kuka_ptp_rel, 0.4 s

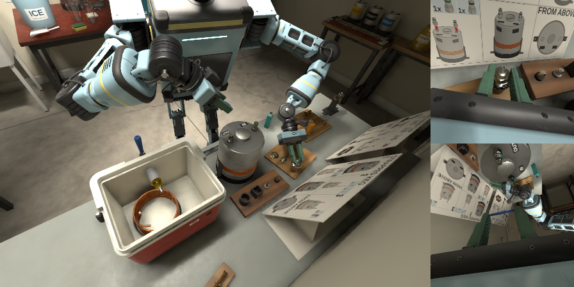R joints 98 34 -53 104 103 -80 159, 467 -42 1163, 0 70 -71, -100 0 0, 42. L joints 88 61 -112 114 -18 -51 -72, 529 298 842, 88 -8 -48, -9 -100 -1, 25. Torso joints 458. Base. Camera 900 -242 1542, -60 25 -76, 32 94 6

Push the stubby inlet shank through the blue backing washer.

R: PTP_REL {A1 0.07, A2 0.03, A3 0.05, A4 0.06, A5 0.03, A6 -0.03, A7 0.05}
R: GRIP(32.0)
L: PTP_REL {A1 7.04, A2 3.30, A3 -1.13, A4 6.15, A5 7.15, A6 -0.87, A7 -5.32}
L: GRIP(0.0)
